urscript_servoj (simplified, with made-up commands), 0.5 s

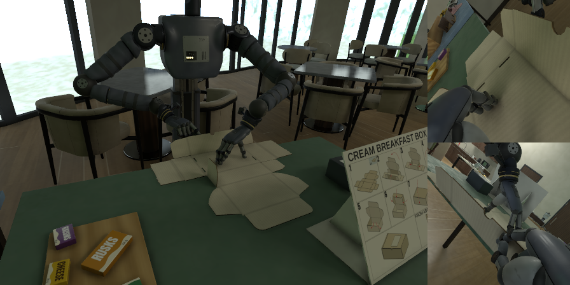R joints 12 57 -77 130 -42 -41 81, 335 -89 803, 38 26 -89, 73 51 46, 0, tips 33 78 94, 29 106 123, 5 41 64, -10 37 59, -22 37 55. L joints 51 33 -75 90 76 -47 -41, 507 38 795, 14 -1 -99, -8 100 -3, 96, tips 15 12 123, 21 -106 124, 4 -106 126, -12 -107 122, -28 -105 102. Torso joints 708. Base. Camera 1348 -348 1311, -84 31 -44, 33 94 3
right: servoj([0.2158, 0.9969, -1.3373, 2.2643, -0.7353, -0.7087, 1.4107])
right: rq_move(255)
right: set_thumb([0.033, 0.078, 0.094])
right: set_index([0.029, 0.106, 0.123])
right: set_middle([0.005, 0.041, 0.064])
right: set_ring([-0.010, 0.037, 0.059])
right: set_little([-0.022, 0.037, 0.055])
left: servoj([0.8987, 0.5695, -1.3063, 1.5708, 1.3198, -0.8228, -0.7108])
left: rq_move(0)
left: set_thumb([0.015, 0.012, 0.123])
left: set_index([0.021, -0.106, 0.124])
left: set_middle([0.004, -0.106, 0.126])
left: set_ring([-0.012, -0.107, 0.122])
left: set_little([-0.028, -0.105, 0.102])
set_torso([0.708])
set_base([0.000, 0.000, 0.0000])

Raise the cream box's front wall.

right: servoj([0.7607, 0.9409, -1.4497, 2.2722, 0.2998, -0.8878, 0.8649])
right: set_thumb([0.033, 0.078, 0.095])
right: set_index([0.028, 0.115, 0.119])
right: set_middle([0.005, 0.041, 0.063])
right: set_ring([-0.010, 0.038, 0.059])
right: set_little([-0.021, 0.037, 0.055])
left: servoj([0.8960, 0.5456, -1.3233, 1.5294, 1.3117, -0.8346, -0.7124])
left: set_thumb([0.017, 0.010, 0.124])
left: set_index([0.021, -0.107, 0.124])
left: set_middle([0.004, -0.112, 0.126])
left: set_ring([-0.013, -0.107, 0.122])
set_base([0.000, 0.000, -0.0002])
